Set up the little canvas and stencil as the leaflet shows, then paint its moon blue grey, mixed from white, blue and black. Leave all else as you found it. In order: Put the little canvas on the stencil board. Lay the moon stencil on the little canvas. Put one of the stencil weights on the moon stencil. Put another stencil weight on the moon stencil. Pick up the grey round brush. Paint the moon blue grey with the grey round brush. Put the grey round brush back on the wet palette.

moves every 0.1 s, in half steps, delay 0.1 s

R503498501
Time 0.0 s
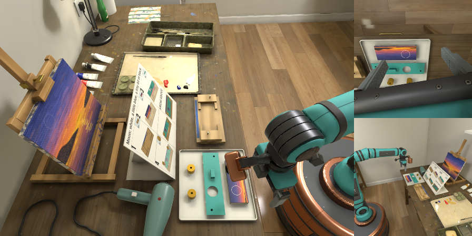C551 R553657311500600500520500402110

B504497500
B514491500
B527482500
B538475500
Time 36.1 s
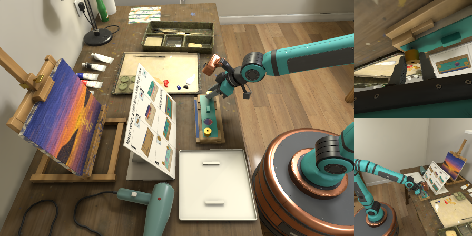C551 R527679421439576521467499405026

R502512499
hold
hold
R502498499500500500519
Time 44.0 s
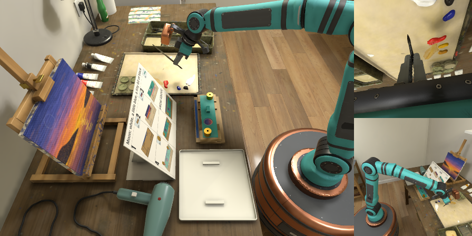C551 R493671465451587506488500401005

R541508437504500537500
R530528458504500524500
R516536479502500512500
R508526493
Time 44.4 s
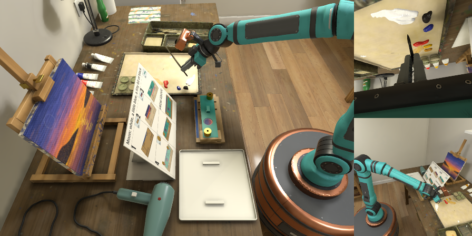C551 R500672454432573508489500401005

hold
hold
R501496497
hold
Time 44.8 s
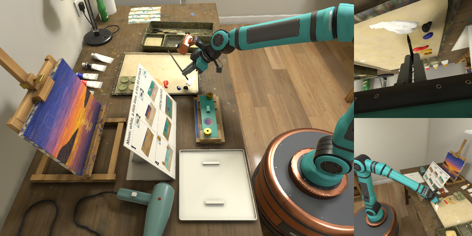C551 R501676453431572508489500401005

hold
hold
R501496497
hold
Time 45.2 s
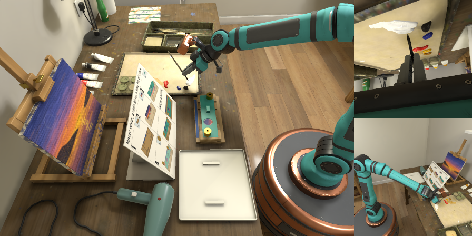C551 R501676453431572508489500401005

hold
hold
R497500491
R491506486500498500500
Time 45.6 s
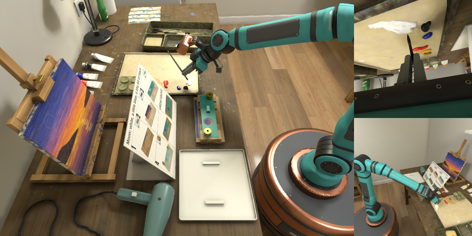C551 R501676453431572508489500401005

R491512486
R496516495
R504510505
R508504516501502502500
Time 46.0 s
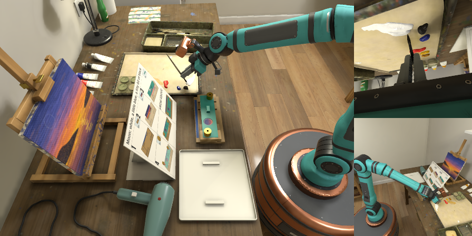C551 R499678451431572507490500401005

R510498522501504502500
R512498523500506500500
R514498521
R516498520500504500500
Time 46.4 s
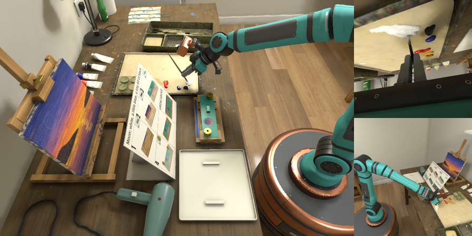C551 R501679455431572508488500401005

R519496517500504500500
R522496514500504500500
R522496503
R519498493
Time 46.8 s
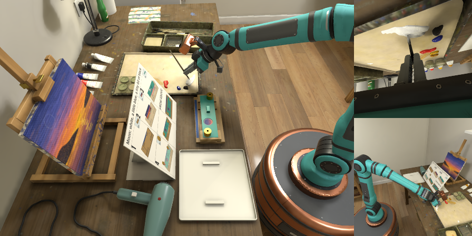C551 R503679458431572510485500401005

R511498483
R503496478500498500500
R496496476500496500500
R491496480500496500500
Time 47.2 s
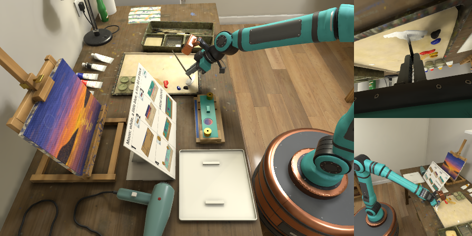C551 R505679456431572510485500401005

R488498489
R487498498
R488498496501498502500
R490496484501496502500
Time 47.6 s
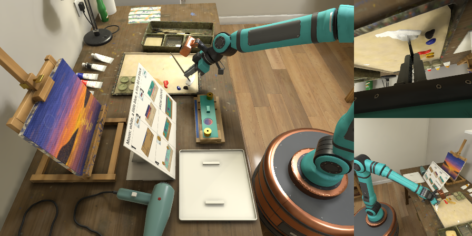C551 R503679454431572509487500401005

R493496475
R493494475500496500500
R489486481500496500500
R480476486500496500500
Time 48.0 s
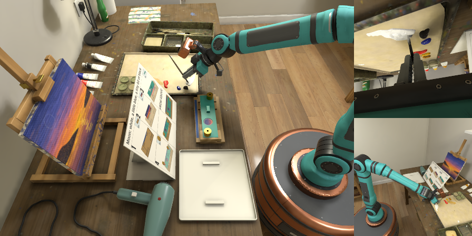C551 R501679451431572508489500401005

R468478486500496500500
R461484486500494500500
R469492490
R485496495
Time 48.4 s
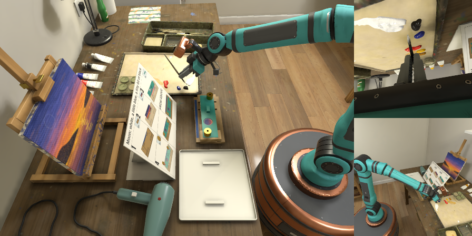C551 R496676448431572506492500400005

hold
hold
hold
R504496505501502508500
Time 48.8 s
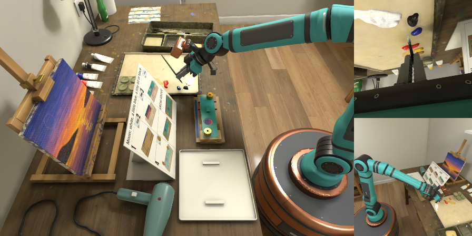C551 R494676448431572505493500400005

R509496514502502516500
R514496523502504525500
R517496530504504530500
R516500528504504528500
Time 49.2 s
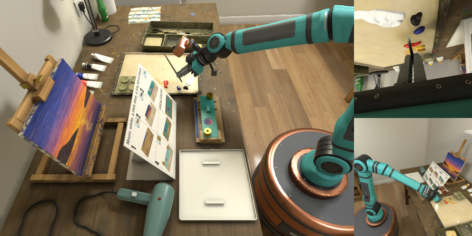C551 R495676449427568506492500400005

R515508524504504524500
R510512516503504516500
R505512507
R503508501
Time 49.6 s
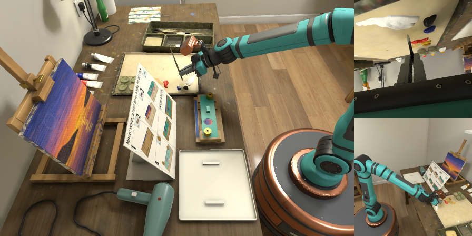C551 R497677454417555508490500401005

hold
hold
hold
hold
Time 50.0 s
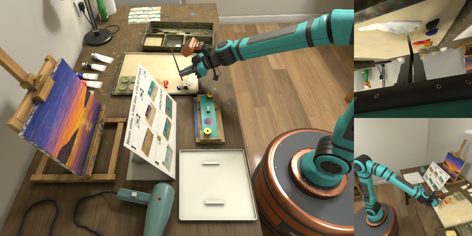C551 R497678455416553510489500401005

hold
hold
R502498495
R501498491
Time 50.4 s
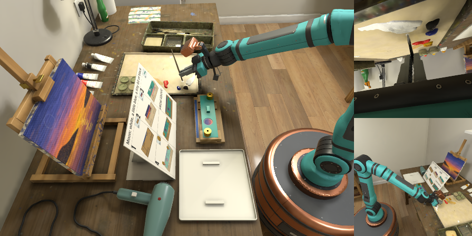C551 R497678455416553510489500401005

R500498489
R501496491
R501488491499498496500
R502480487497498492500
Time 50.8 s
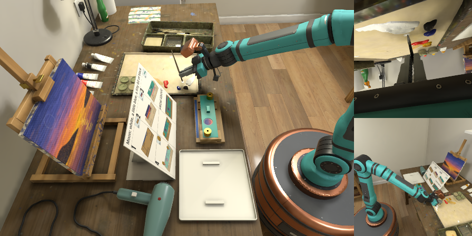C551 R497678454416553510489501401005

R501482474497496484500
R504490463496494476500
R503496454498494471500
R506500456498494471500
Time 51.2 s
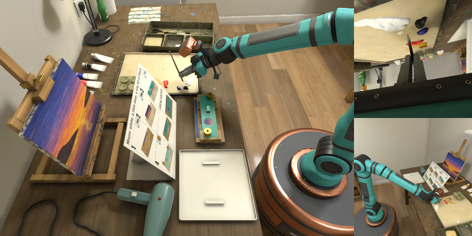C551 R497676451419558507490500400005

R505508466498496477500
R506514481497498486500
R503512490
R504504494
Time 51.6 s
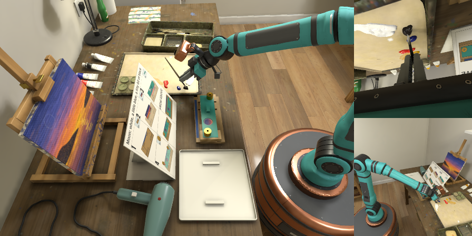C551 R498677444429571505494500400005

R499490503
R493480511
R484480521
R480486526500502500500
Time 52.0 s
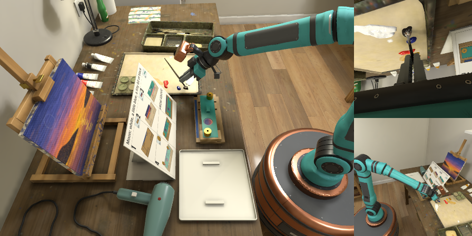C551 R497678444430572504494500400005

R484492521
hold
hold
hold
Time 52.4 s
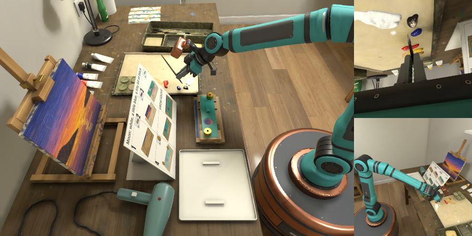C551 R494676448431572504493499400005

R502496499
hold
R501496515502502506500
R501496532503504514500
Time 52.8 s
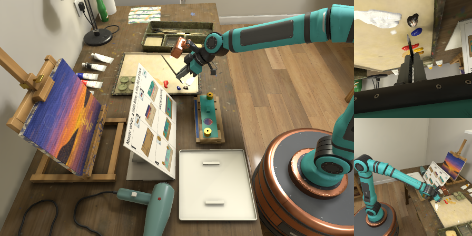C551 R494676448431572505493499400005

R500496555504508524500
R501496570504510530500
R501500570504510530500
R502506561505508526500
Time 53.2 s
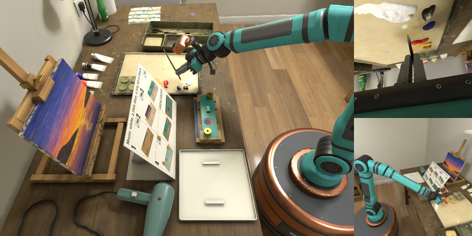C551 R494676456423563508489500401005

R501512540503506516500
R502512518
R502506506
hold
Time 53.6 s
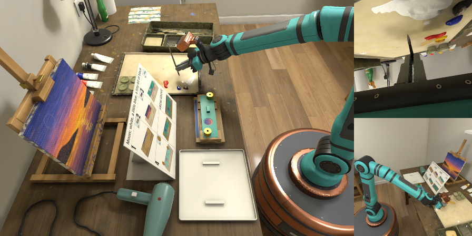C551 R493678464416554512486500401005

R502498499
hold
hold
R502498495
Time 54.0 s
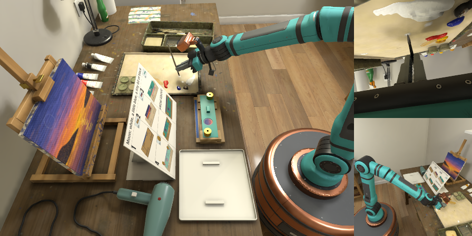C551 R493679465416553512485500401005

R501498491
R500498487
R500498487
R500498487
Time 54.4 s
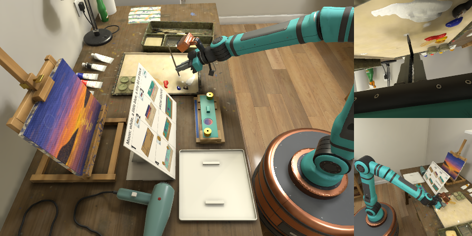C551 R493678464416553513485500401005

R500498487
R500498487
R500498487
R500498487
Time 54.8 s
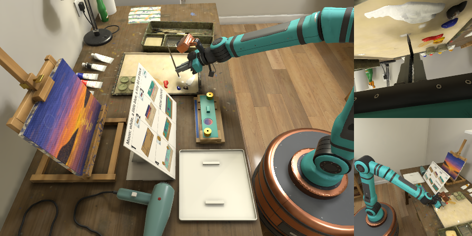C551 R493679462416553513485500401005

R500498487
R500498487
R500498489
R500498489
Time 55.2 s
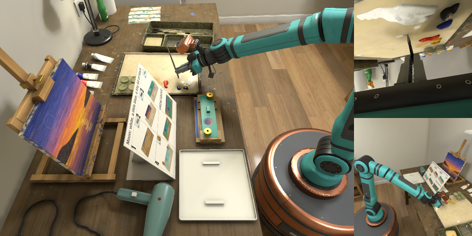C551 R493678460416553512485500401005

R500498489
R500498487
R500498487
R500498487
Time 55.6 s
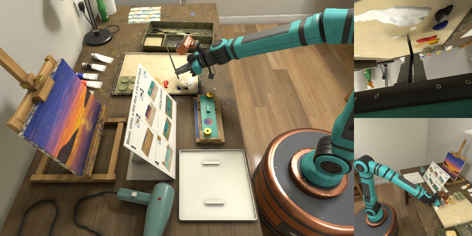C551 R492679458416553513485500401005

R500498487
hold
R500496494
R499488490499498498500
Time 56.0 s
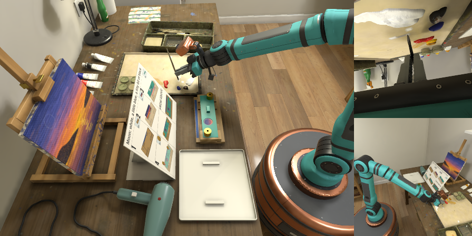C551 R492679457416553513485500401005

R497480484498496494500
R495480468499492485500
R493488456498490477500
R490496448496488472500
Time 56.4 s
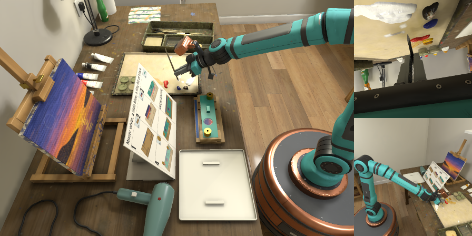C551 R491677454418557510488500401005

R490500446496488470500
R492506460496490476500
R498514475499494485500
R502514487
